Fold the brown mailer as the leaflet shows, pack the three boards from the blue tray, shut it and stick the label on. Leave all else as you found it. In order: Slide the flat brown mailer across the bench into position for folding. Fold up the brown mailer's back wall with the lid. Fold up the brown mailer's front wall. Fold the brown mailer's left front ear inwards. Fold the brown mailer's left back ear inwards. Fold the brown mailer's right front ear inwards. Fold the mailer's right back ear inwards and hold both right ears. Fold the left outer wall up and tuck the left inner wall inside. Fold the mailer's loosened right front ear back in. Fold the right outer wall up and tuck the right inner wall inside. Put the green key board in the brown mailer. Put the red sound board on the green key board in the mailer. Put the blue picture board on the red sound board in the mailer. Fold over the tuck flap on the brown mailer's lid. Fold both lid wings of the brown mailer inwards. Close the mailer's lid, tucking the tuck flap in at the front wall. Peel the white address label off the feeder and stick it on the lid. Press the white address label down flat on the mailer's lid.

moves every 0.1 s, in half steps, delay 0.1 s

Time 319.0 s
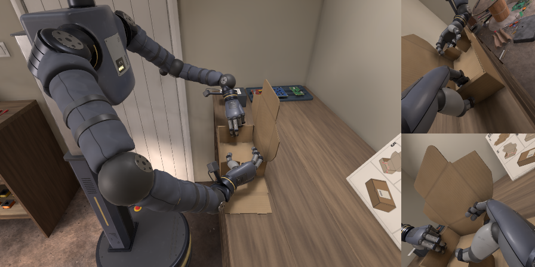C534 R529626402506507600599485495069t513504624i524588626m506588625r490540566l479539560e462572320 L527637453514599491497510600016t515458622i523428625m506427624r490459561l479460556e462587532

Rt500501500 L500502500513498501500m500511497r500499497l500499498
Rt500501500 L501502502512500500500t503477489l500500498
Rt501501500 L502502503507500500500r500499498l500499498
Lr499499498l500499498
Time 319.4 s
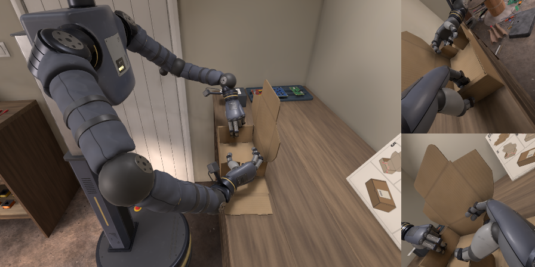C534 R529626402506507600599485495068t514505624i524588626m506588625r490540566l479539560e462572321 L527636453514599498496502600015t515459623i523429625m506428624r490458558l478459553e464586531

L500504504503500501500
Rt500501500
hold
hold
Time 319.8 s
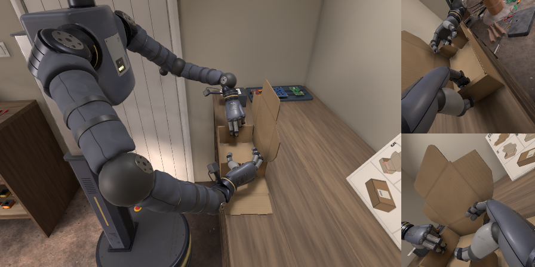C534 R529626402506507600599485495068t515505624i524588626m506588625r490540566l479539560e463572321 L527636453513599499496502600015t515459623i523429625m506428624r490458556l478458552e464586531

hold
hold
R500496493e505490497
R501494483498498501500
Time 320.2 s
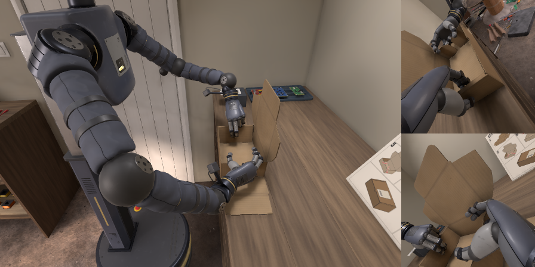C534 R529626402506507600599485495067t515505624i524588626m506588625r490540566l479539560e463572321 L527636453513599499496502600015t515459623i523429625m506428624r490458556l478458552e464586531

R501496478498496501500
R500502481501496502500
R500506481
R501508483500498500500
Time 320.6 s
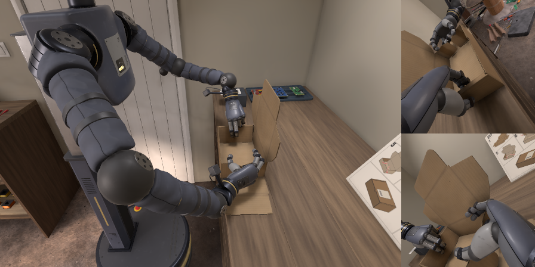C534 R529626398504507600599485497067t515505624i524588626m506588625r490540566l479539560e463570319 L527636453513599499496502600015t515459623i523429625m506428624r490458556l478458552e464586531

R501506490
hold
hold
R501498502499502506500
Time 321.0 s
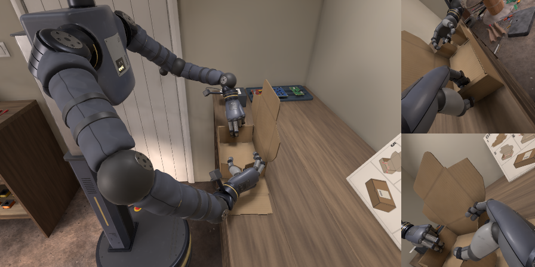C534 R529627396503507600599486498067t516505625i524588626m506588625r490540566l479539560e463570319 L527636453513599499496502600015t515459623i523429625m506428624r490458556l478458552e464586531

R501494502500502512500 Lt502477489i499511497r500499499l500500499
R501492502501504513500t498500500
R499492503502504511500t500499500
R499494503502502506500t501500500
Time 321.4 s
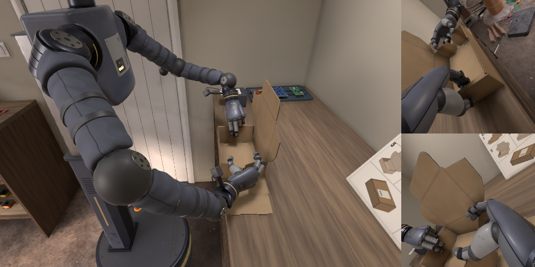C534 R529626396504507600600493496067t515506625i524588626m506588625r490540566l479539560e462568318 L527636453513599499496502600015t515459623i523429624m506429624r490457556l478458551e464586531

Rt501500500
hold
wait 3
R498498501
R497496502
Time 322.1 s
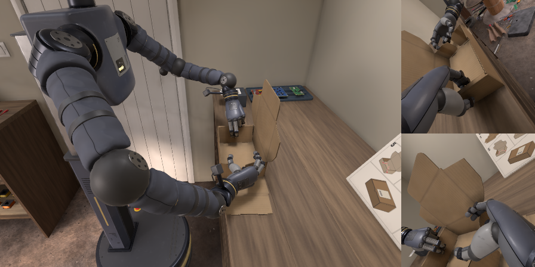C534 R528625396505507600600495495067t515505625i524588626m506588625r490540566l479539560e462567317 L527636453513599499496502600015t515459623i523429624m506429624r490457555l478458551e464586531

R497496502
hold
hold
R501474516485504502500
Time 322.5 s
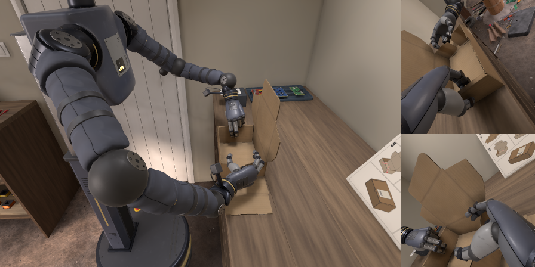C534 R528625396505507600600495495067t515505625i524588626m506588625r490540566l479539560e461567316 L527636453513599499496502600015t515459623i523429624m506429624r490457555l478458551e464586531

R502452534472506504500
R502460544466506502500
R501484547466504502500 Lt501478490
R501498547469502503500e497510502
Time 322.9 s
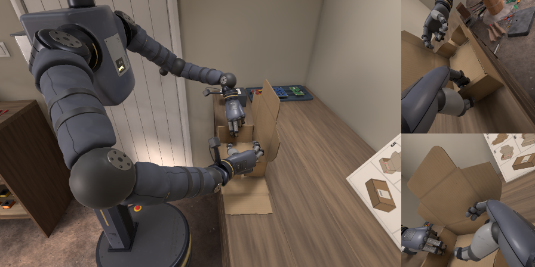C534 R529618405509529595600496492067t515505625i524588626m506588625r490540566l479539560e457563312 L527636453513599499496502600015t515459623i523429624m506429624r490457555l478458551e464586531

R499506548473500503500e514504510
R498512546475498502500e536490520
R499516543475498502500e556468526
R501522551471500502500e583450545 L501504502
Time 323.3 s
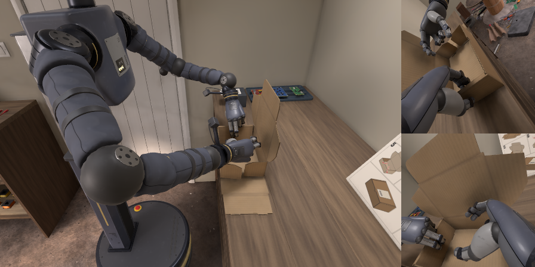C534 R528620413508545589600497493067t515505625i524588626m506588625r490540566l479539560e461563314 L527636453513599499496502600015t515459623i523429624m506429624r490457555l478458551e464586531

R502530560464502504500e600440569
R502536560464502504500
R503540557471500502500
R502542556481500503500
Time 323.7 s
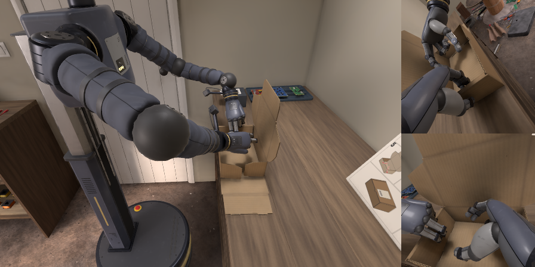C534 R528629427507566575600497494067t515505625i524588626m506588625r490540566l479539560e483552331 L527636453513599499496502600015t515459623i523429624m506429624r490457555l478458551e464586531

R501544551489500502500
R500546549493500500500
R500544549
R501534542497500499500
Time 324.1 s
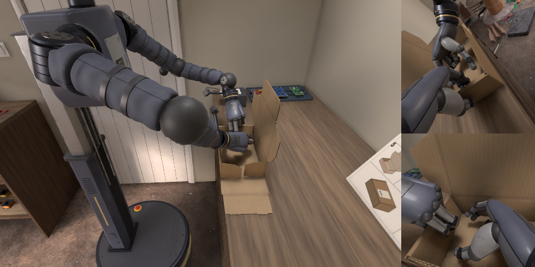C534 R529639438506571570600497494067t515505625i524588626m506588625r490540566l479539560e489557345 L527636453513599499496502600015t515459623i523429624m506429624r490457555l478458551e464586531

R501520535
R501508528
R499502522
R499502517 Lm500508498
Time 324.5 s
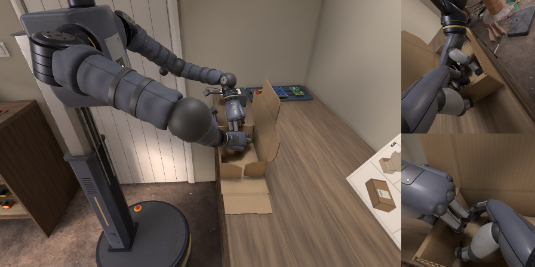C534 R529641444506571570600497494068t515505624i523588626m506588625r490540566l479539560e490560350 L527636454514599499496501600015t515460623i523430624m506430624r490457555l478458551e464586531

R500502519
R499502522
R499502524e509500525 Lt502476489m500506499
R499504524t502501500i502501500e514490529 L500502496500500500500
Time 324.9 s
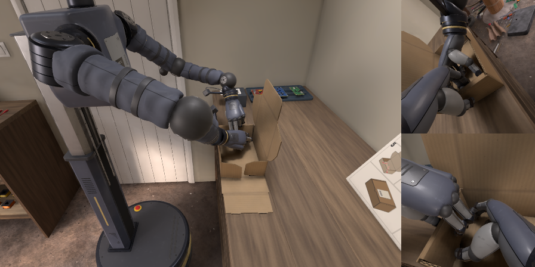C534 R529641446507571570600497493068t513505624i522587625m506588625r490540566l479539560e491560353 L527637454514599500496501600011t515459623i523433623m506433623r490457555l478458551e464585531

R497504525e515486535 Lm500503500
R497504521e511490529 Lt502476488i500505499
Rt503501500i503501500e505496516 Lt502475488i500503499
Rt504501500
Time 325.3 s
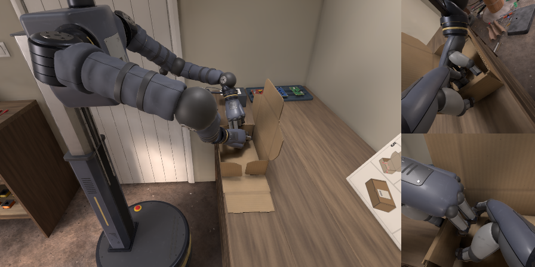C534 R529641448507571570600497493068t513505624i522588625m506588625r490540566l479539560e493557357 L527636455514599500496500600009t515459623i523436623m506435623r490457555l478458551e464585531

hold
Rt505501501i503501500
hold
Ri503501500
R499502513t505501501i503500500
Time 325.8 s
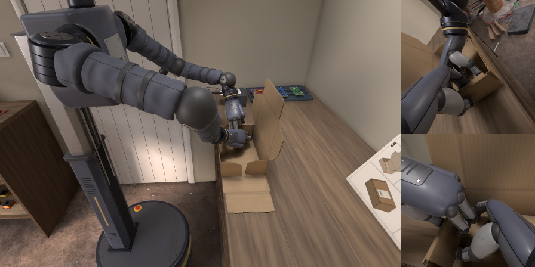C534 R529642448507571570600497493067t514506624i523588625m506588625r490540566l479539560e494557357 L527636455514599501496500600008t515459623i523436623m506435623r490457555l478458551e464585532

hold
R497502518t505501500
R497502521500500500500e510488531
R496502524t505501500i503500501e517476546 Lm500504498
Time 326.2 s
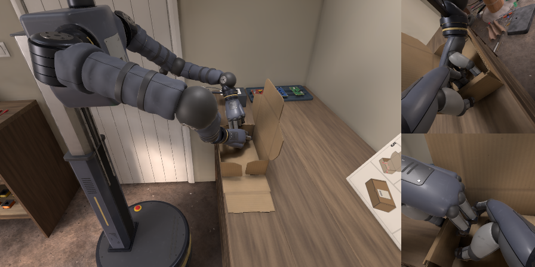C534 R529642448507572570600497493067t514506625i524588625m506588625r490540566l479539560e494557357 L527636455514599501496500600008t515459623i523437622m506435623r490457555l478458551e464585532

R497500525i503500501e518472550 Lt504476488i500501500
R498500523t506501500e511482536
Rt508501500e505494523 Lm500501500
hold
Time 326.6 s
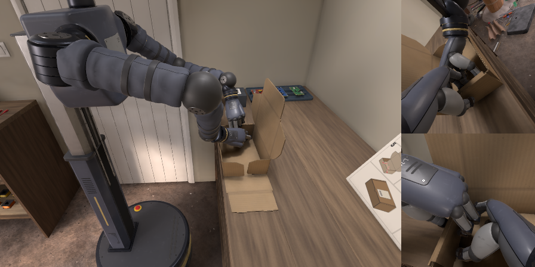C534 R529642450507572569600497493067t512506624i524588626m506588625r490540566l479539560e497551365 L527637455514599501496500600006t515459623i523438622m506438622r490457555l478458551e464585532

Rt509501501
Rt510501501i503500500
hold
Rt511501501 Lt503477489
R497500514 L502502492498498501500t502483493i500497502m500497501
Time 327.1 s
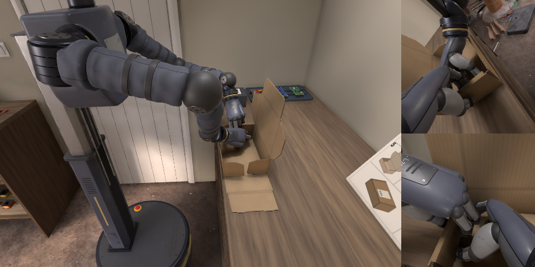C534 R529642450507572569600497493067t513506624i524588626m506588625r490540566l479539560e497551365 L527637455514599501496500600006t515459623i523438622m506438622r490457555l478458551e464585532

R498502508t512501501e496512493 L505502497498494501500t502488495i500494502m500494501
R499500506t511500500 L505508497498492501500t502492497i500493502m500493502
Rt510499500 L502516496t501494498i500494501m500494502
Ri500499499 L501524497t501495498m500496501
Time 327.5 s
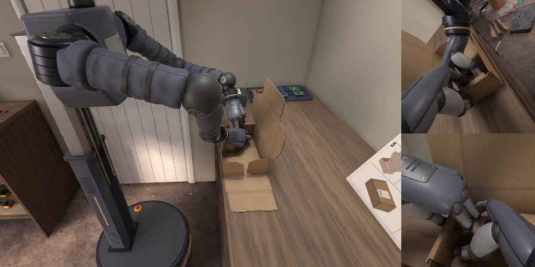C534 R529642450507572569600497494066t516507625i526589626m506588625r490540566l479539560e496552364 L528637456514599501492500600014t515461623i523432624m506432624r490457555l478458551e464585532

Rt509498499 L501532497t501496499i500497501r500500501
Rt508497499i499499499 L499538498504500502500i501498500m500498500r500501502l501500501
Ri498500500 L500542500510498505500t500495499i501498500r500501503l501501501
Rt508496500i498500501 L498544501514498508500r500501504l501501502
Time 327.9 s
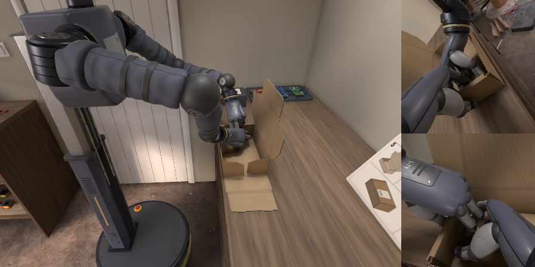C534 R529642450507572569600497494066t516507624i525588625m506588625r490540566l479539560e496552364 L528638455516599504491498600022t515465625i524428625m506428624r490457553l478458551e464586530

L498544501514498508500t500494498i500499500r500501505l501501502
Rt507496500 L498544504511498507500m500499500
Rt506496500 Lt501492498r500501506l501500502
R502502506
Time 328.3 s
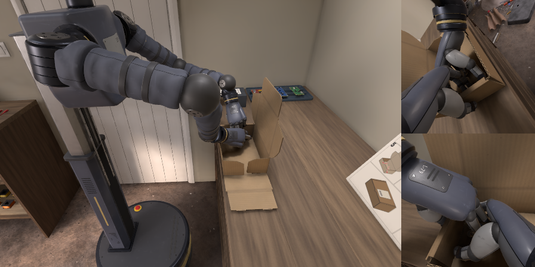C534 R529642450507572569600497494067t517506624i524588626m506588625r490540566l479539560e496552364 L529639454517598511490491599026t514468625i524427625m506428624r490458553l478459553e466586529

Lr500501507
Rt505497500 Li500499500
Rt505496500
Rt504496500 Ll500501501
hold
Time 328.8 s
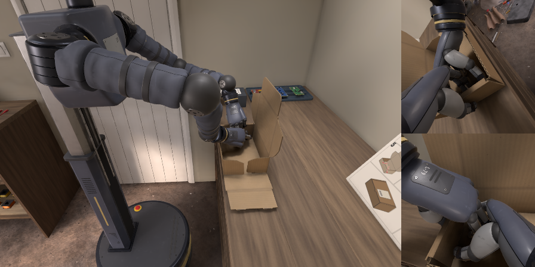C534 R529642450507572569600497494068t517505624i524588626m506588625r490540566l479539560e496552364 L529640454517598512490490599027t514469625i524426625m506427624r490458553l478460555e466586528

hold
Rt503496500
Ll501500500
hold
Rt503497500
Rt502497500
hold
Rt502498500
hold
hold
Rt502499500
hold
Rt501499500
hold
Rt501500500
Lt501491498
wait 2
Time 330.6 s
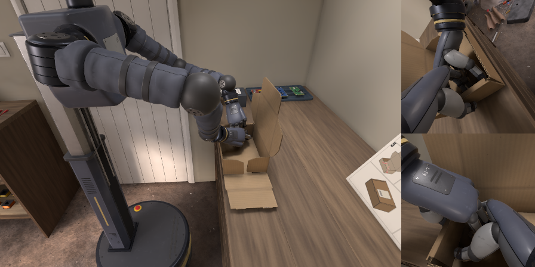C534 R529641450506572569600497494068t515505625i524588626m506588625r490540566l479539560e496552364 L528640454517598511490490599027t514469625i524426625m506427624r490458553l478460554e466586528

hold
hold
Rt501500501
hold
Rt501501500
hold
hold
hold
hold
hold
hold
hold
hold
Rt502501500
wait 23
Rt503501500
hold
hold
hold
hold
hold
hold
hold
hold
hold
hold
Rt502501501
hold
hold
hold
hold
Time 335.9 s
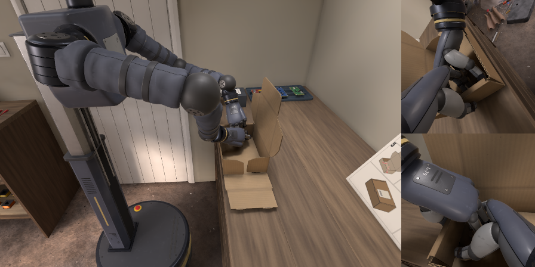C534 R528641450506572569600498494067t515506625i524588626m506588625r490540566l479539560e496552364 L528640454517598512490490599027t514469625i524426625m506427624r490458553l478460554e466586528

hold
hold
Rt503500500
hold
Rt502500499
hold
hold
Rt502500500
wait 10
Rt502500501
hold
hold
hold
hold
hold
Rt502500500
hold
hold
hold
Rt502499499
hold
hold
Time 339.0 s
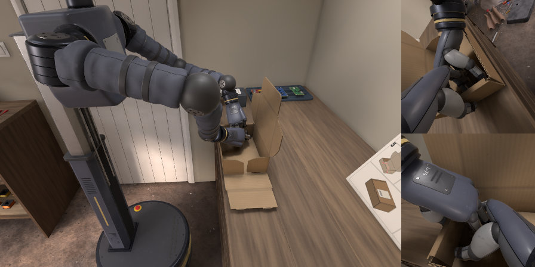C534 R528641450506572569600498494067t515506625i524588626m506588625r490540566l479539560e496552364 L528640454516598512490490599027t514469625i524426625m506427624r490458553l478460554e466586528

Rt501499500
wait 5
Rt501500501
hold
hold
hold
Rt502500500
hold
R504504500t502494500i500506500m500505500
R509500485502498499500t502490499i500508500m500507500e491508468
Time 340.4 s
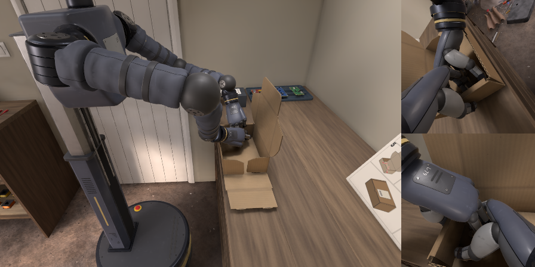C534 R528641450506572569600498494068t515505625i524588626m506589625r490540566l479539560e496552364 L528640454516598512490490599027t514469625i524426625m506427624r490458553l478460554e466586528

R514492465502496499500t502489499e486506445
R514470447503496501500t500495500e487484430
R514448439504498500500t499500500e487462428
R514434439504498500500
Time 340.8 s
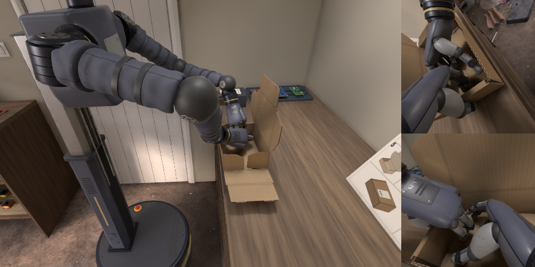C534 R530636442505571570600498496085t516495624i524596626m506595625r490540566l479539560e495551354 L528641454516598512490489599027t514469625i524426625m506427624r490458554l478460554e466586528

R508428438504498500500t499502500
R500434429503494493500
R491448418499490487500
R480472408492484479500
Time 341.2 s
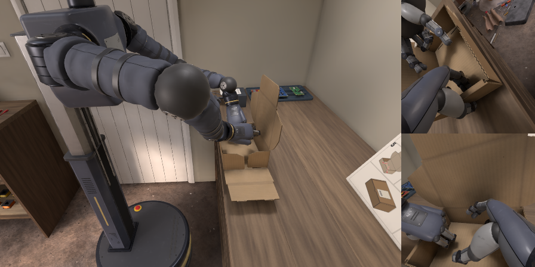C534 R530620424506570571600492500083t515497624i524596626m506595625r490540566l479539560e487538332 L528642454514598511491490599024t514469625i523432623m506427624r490457561l479460554e466586528

R472494404486478471500e415522395
R469506402486474466500e391548391
R468510400486474466500e384548405
R472510414487478472500e394540430
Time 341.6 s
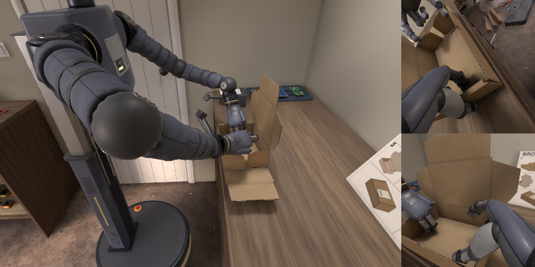C534 R524620402511575565593469519078t516503625i524596626m506595625r490540566l479539560e466544311 L528642454514598511492490599024t514469625i523433623m506427624r490457560l479460554e466586528

R474510429491482478500e411528449
R478510431489484479500t494488498e430512464
R474510429489484479500t495486498e450488473
R475508426490482476500
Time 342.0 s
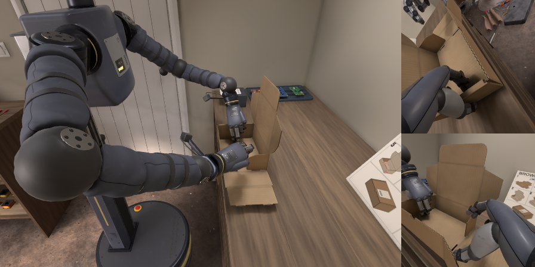C534 R519621388516578560585458532082t515499624i524596626m506595625r490540566l479539560e452547304 L528642454514598512492489599026t514470625i523430624m506427624r490457561l479460555e467586527

R477508437489482479500t499495499
R487506468493488488500t501502500
R498502494t501504501
hold
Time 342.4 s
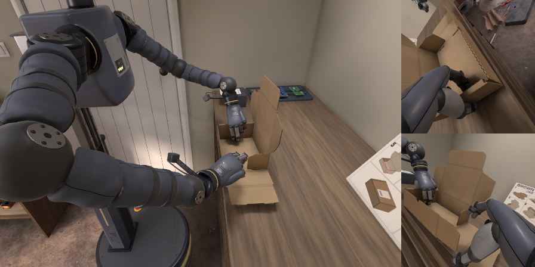C534 R515622377521579557575450542085t514496624i524596626m506595625r490540566l479539560e446543300 L528642454514598511491490599026t514470625i523430624m506427624r490457561l479460555e466586528

hold
hold
hold
R504504502
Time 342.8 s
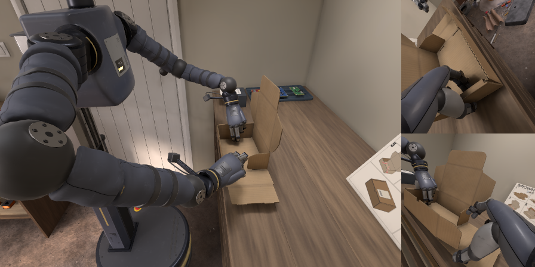C534 R515622377520579557575450543083t515497625i524596626m506595625r490540566l479539560e446543300 L528642454514598511491490599026t514470625i523430624m506427624r490457561l479460555e466587528

hold
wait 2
Lt500503500i500499500m499501501r500500502l501500501
hold
Lt501504500
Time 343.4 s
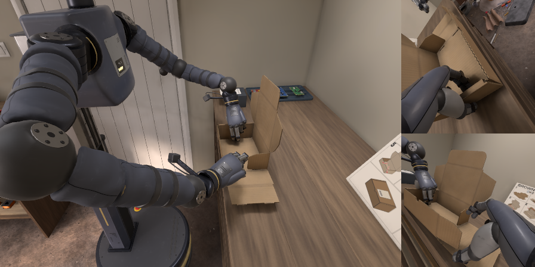C534 R515622377520579557575450543083t515497625i524596626m506595625r490540566l479539560e447543300 L528642454514598511491490599028t514472625i523430624m506427625r490457561l479460555e466587528

Lt501504500m499500500
Lt500504500r500500501
Lt499504500m499499500l501500501
Lt498504500i500497501m499498501r500500501
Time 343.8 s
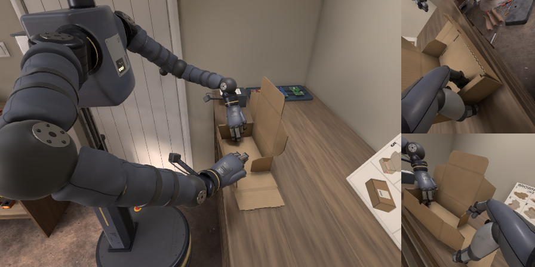C534 R515622377520579557575450543083t515497625i524596626m506595625r490540566l479539560e447543300 L528643454514598511491490599031t515477625i522433623m505428625r490457563l479460556e466587528

Lt498504500r500500501
Lt499504500l501500501
Lt499503500r500500501
Li501497501
